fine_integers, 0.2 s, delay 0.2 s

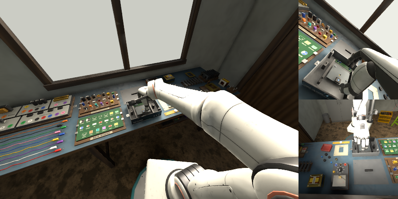R 492 235 70, 5 2 -100, 90 43 5, 77, tips 22 17 177, 33 115 178, 9 116 178, -14 57 94, -30 55 85. Base. Head 4 45. Camera 21 163 606, 70 5 -71, 8 -100 0
49214,23452,6952,16577,26309,638,7709,2154,1716,17653,3335,11543,17809,886,11566,17762,-1377,5714,9431,-2981,5547,8463,0,0,0,755,7941

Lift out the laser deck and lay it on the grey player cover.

49173,23518,5985,16598,26356,696,7722,2164,1758,17648,3333,11565,17810,886,11612,17759,-1380,5715,9433,-3008,5549,8397,-6,5,4,768,7939
